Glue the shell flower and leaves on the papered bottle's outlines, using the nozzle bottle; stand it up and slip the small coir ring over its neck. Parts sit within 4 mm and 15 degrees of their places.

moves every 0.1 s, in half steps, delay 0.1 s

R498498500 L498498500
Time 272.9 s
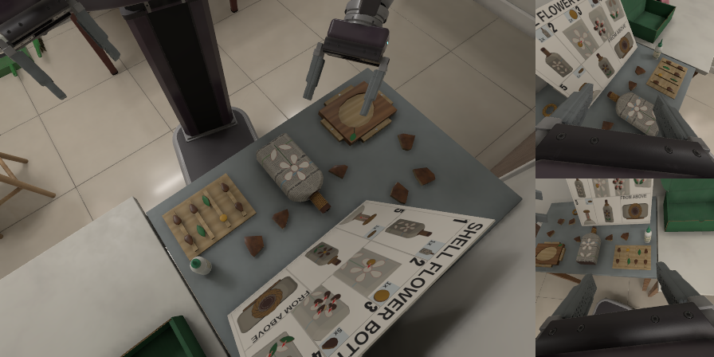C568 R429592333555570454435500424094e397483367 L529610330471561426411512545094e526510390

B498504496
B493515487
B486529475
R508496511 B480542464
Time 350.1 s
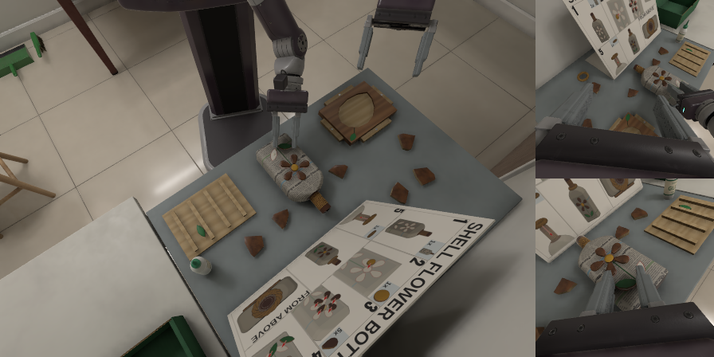C568 R508658337494557418400500507035e472570399 L558614354481561423407516534094e543517416

hold
hold
R498498502500500500510
R498498502500500500509
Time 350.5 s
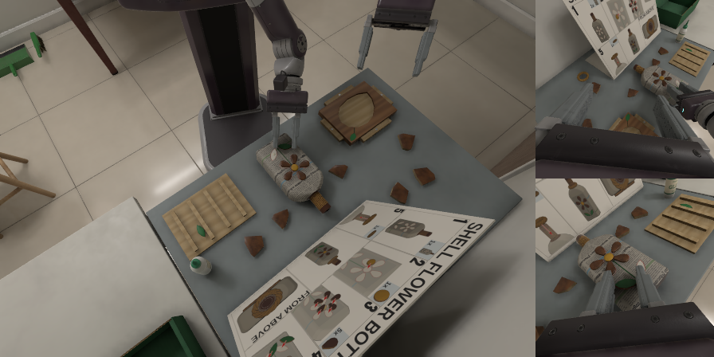C568 R508659337495557418400500507037e471571399 L558614354481561423407516534094e544516415

hold
hold
R498496500
R496478499
R491462493502504498500
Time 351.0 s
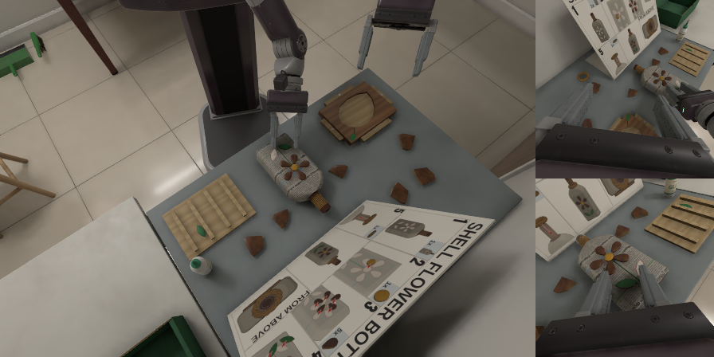C568 R508658337494557418400500507044e471571399 L558614354481561423407516534094e544516415

R469464473506514497500
R445476450509526494503
R431492437511532494500
R428504431513534494500
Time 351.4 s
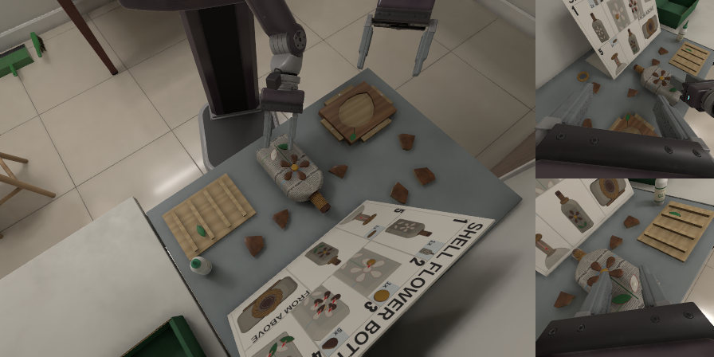C568 R502652331488561421401502516045e468564395 L558614354481560423407516535094e544516415

R426508431513534494500
R426508433513536492500
R426508433513536492500
R426508433513534494500
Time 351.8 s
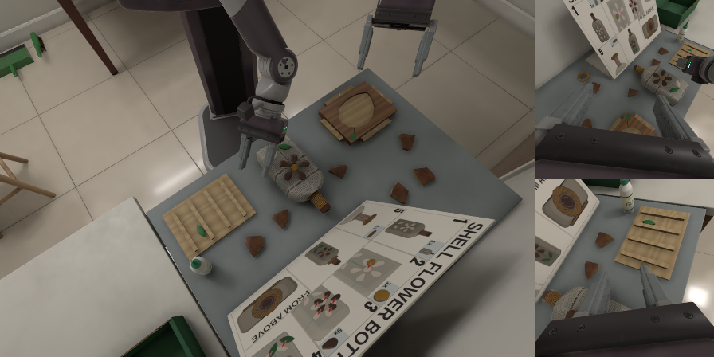C568 R487654317473569432409504540047e465563384 L558614354481561423407516534094e544516415

R426508433513534494500
R426508435513534492500
R428508435513534492500
R431508437511534494500
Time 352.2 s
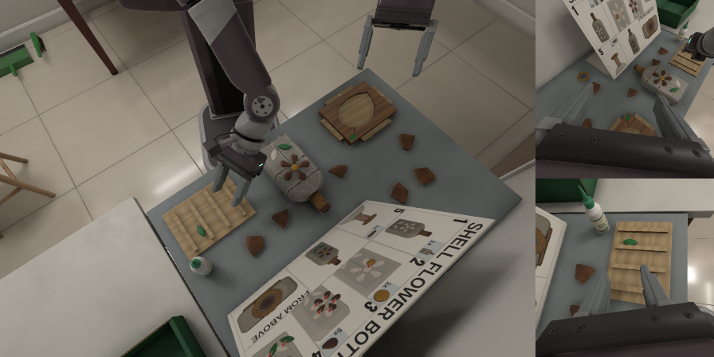C568 R472656302462577448422503562047e461565370 L558614354481561423407516534094e544516416

R435522442511530494500
R443538451509524494500
R462544470504514497500
R482538487500506498500
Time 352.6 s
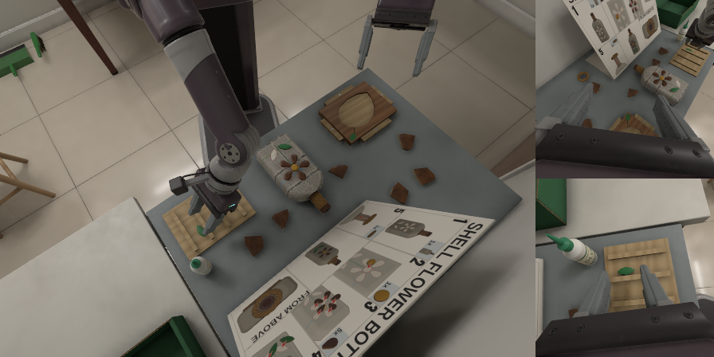C568 R459661290456582465438500578047e456573358 L558614354481561423407516534094e544516416

R495520497
R498506500
hold
hold
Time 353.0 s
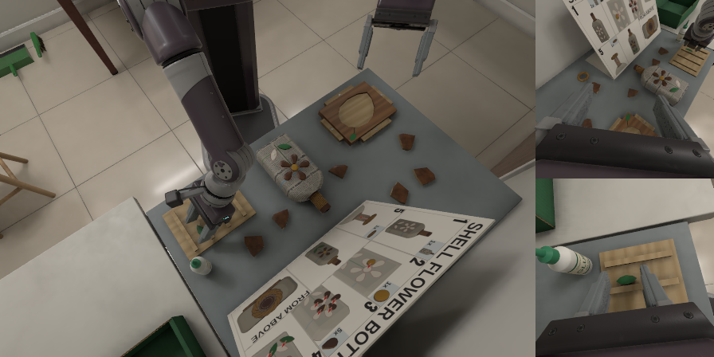C568 R457667288455583466440500580047e455579356 L558614354481561423407516534094e544516416

R495506497
R493512493
R493516495
R496514499
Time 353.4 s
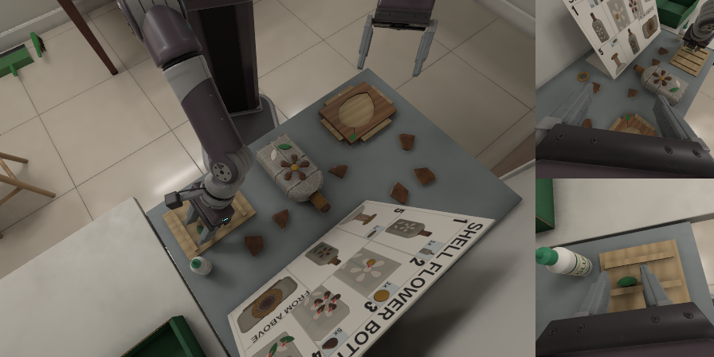C568 R456668287455583466440500580047e454580356 L558614354481561423407516534094e544516416

R496508503
R498502502500498500485
hold
hold
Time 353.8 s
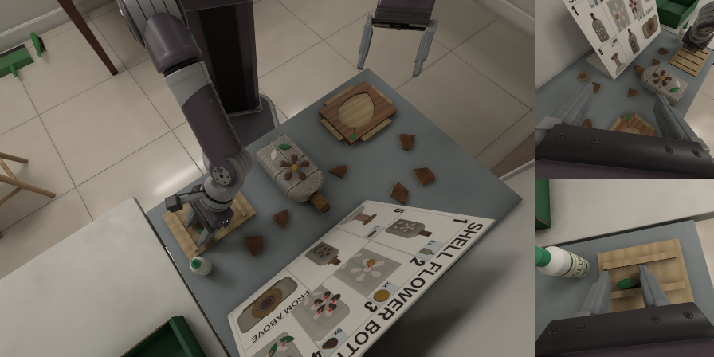C568 R456670287455583466440500580035e454582355 L558614354481561423407516534094e544516416

hold
R498496500
R498480500
R498458502500498500500
R504434510500490500500
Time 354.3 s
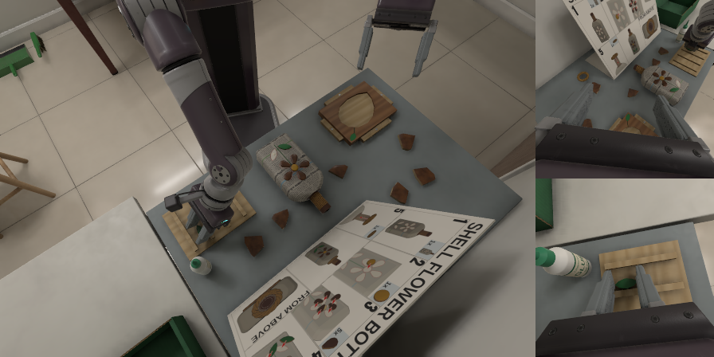C568 R456668286456583466439500579035e454581355 L558614354481561423407516534094e544516416

R511420516500478500500
R520422525500460500500e491412540
R530434535502446502500e486416549 Le496504503
R535450541502438502500
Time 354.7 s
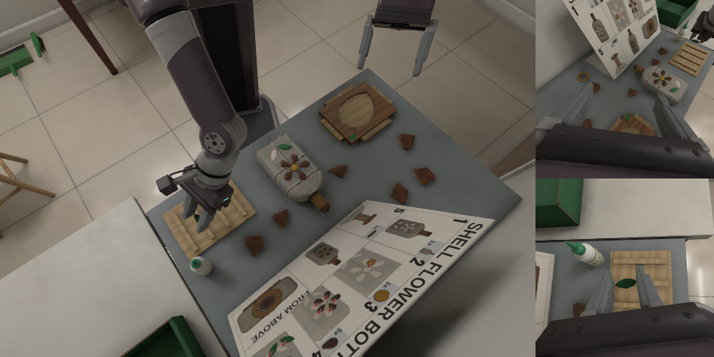C568 R460653290464583456423501564035e453564361 L558614354481560423407516535094e544516415

R536464545500434502500
R536470545500434500500
R538476546502434500500
R538482546502434500500
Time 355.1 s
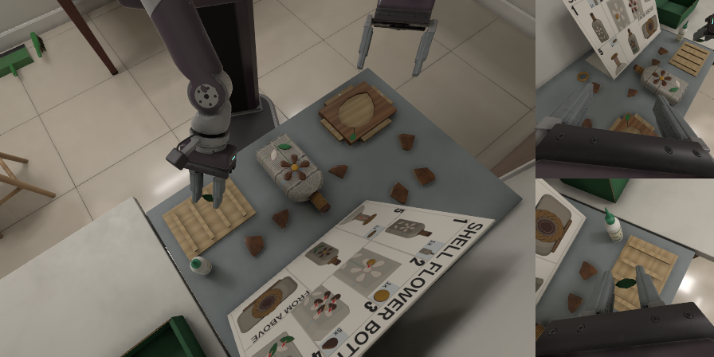C568 R467645299487582445403500522035e449550371 L558614354481561423407516535094e543517416

R539486548500434500500
R539488548500432500500
R539490550502432500500
R537496551502432500500
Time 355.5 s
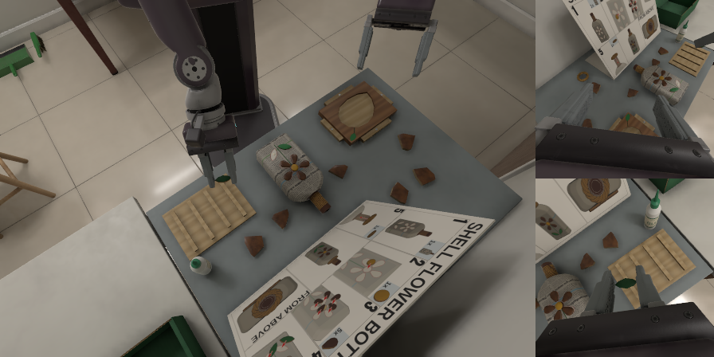C568 R476642309514582445403499475035e443544379 L558614354481561423407516535094e543517416

R535500553500434500500
R535504553500434500500
R536508555502432500500e493498497
R536514555502432500500
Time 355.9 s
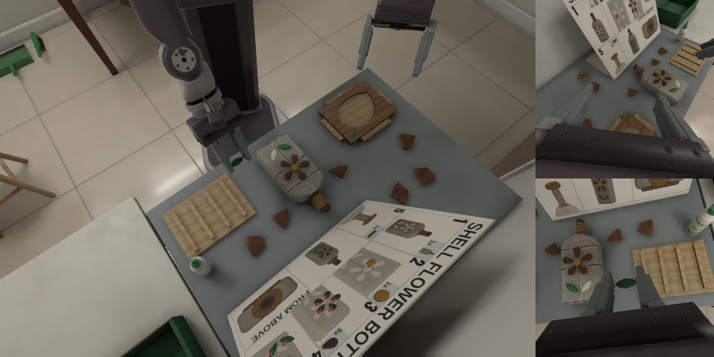C568 R484643320537583458426499433035e439543383 L558614354481561423407516535094e543517416

R533520553500434500500
R531524552500438500500
R526524548502444498500
R518520537502456498500
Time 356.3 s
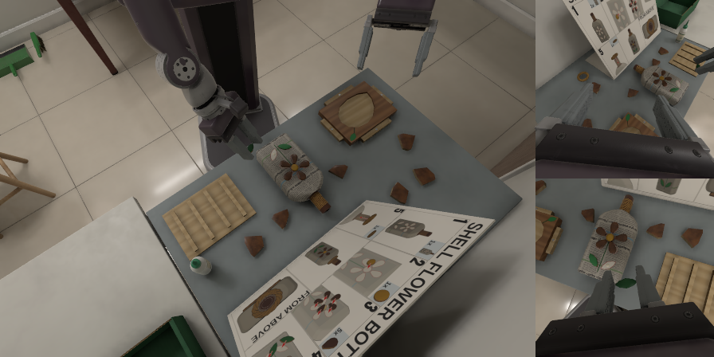C568 R491647330551583479463499407035e439545381 L558614354481561423407516534094e544517416

R512512522500472498500
R506506513500484500500
R501502508
hold
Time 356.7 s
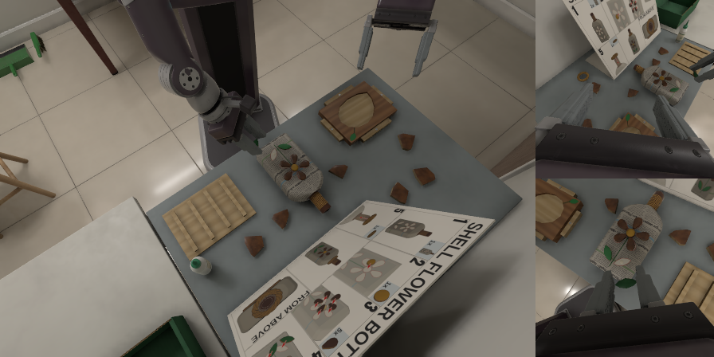C568 R494650335555583489481500402035e440548378 L558614354481561423407516534094e543517416

hold
hold
R518508499500498500500
R536518498e528516483
R548528498500496498500e535524478
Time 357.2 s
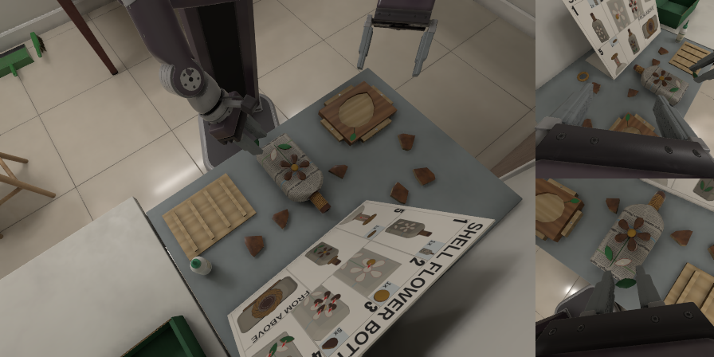C568 R495651335555583490482500402035e442548377 L558614354481561423407516534094e543517416

R550530496e534534484 Le500502500
R532530497
R512524500498500500500
R498514502
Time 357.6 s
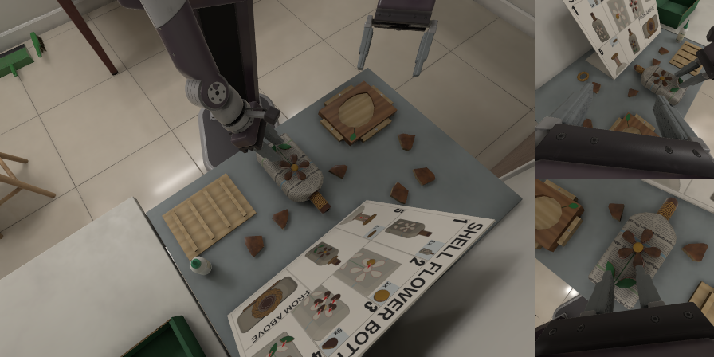C568 R504657334555583491484501401035e448555374 L558614354482561423407516534094e543517416

R496504503
hold
hold
R498498500500500500510 L489506484505490503492
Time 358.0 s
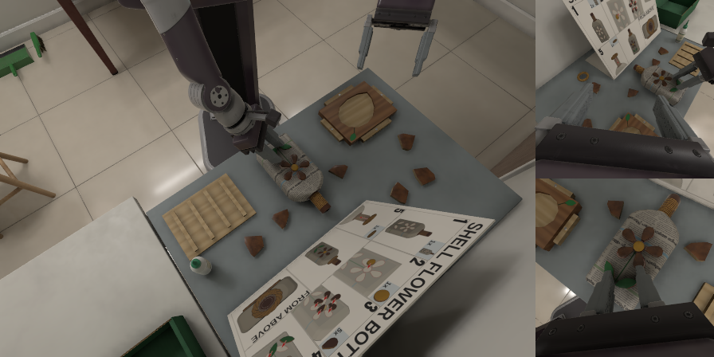C568 R505659334555583491484500401035e448556374 L558614354481561423407516534094e543517416

R498496500500500500509 L478514467509480505480
R496480501 L468520455513472506500
R488462502500502498500 L465524449515468508488
R462454504502510500500 L463528447517466507500
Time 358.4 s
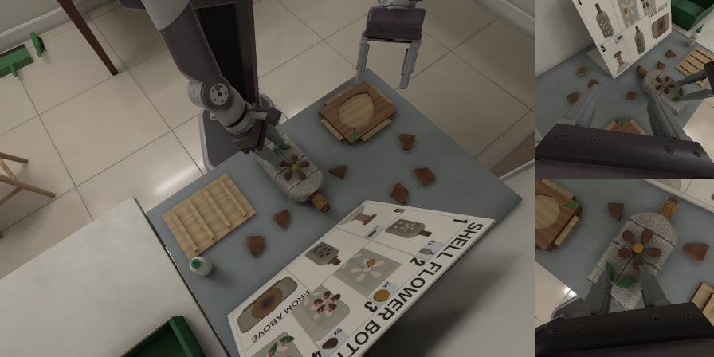C568 R504657334555583490483500401044e448555374 L554618346490566425403510521063e539517412

R436456503504520499500e466446514 L463534447517466507489
R412464505506526499500e459446511 L463538447517466507500
R399476505508530501500e456450505 L463540447517466507495
R395482503508532501500e456454501 L461542448517466507500e454538465
